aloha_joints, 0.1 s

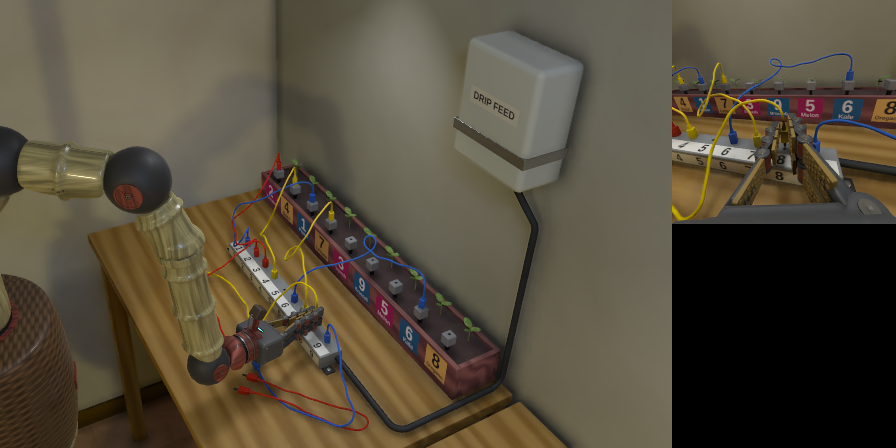R joints 22 39 45 89 131 78 6, 708 -49 82, 89 44 -14, 44 -90 -2, 11. Torso joints 261. Base. Camera 344 -1210 1141, 28 78 -56, 95 -31 3
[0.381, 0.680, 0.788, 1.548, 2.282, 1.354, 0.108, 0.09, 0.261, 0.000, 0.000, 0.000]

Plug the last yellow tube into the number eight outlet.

[0.379, 0.688, 0.790, 1.543, 2.284, 1.356, 0.105, 0.00, 0.261, 0.000, 0.000, 0.000]
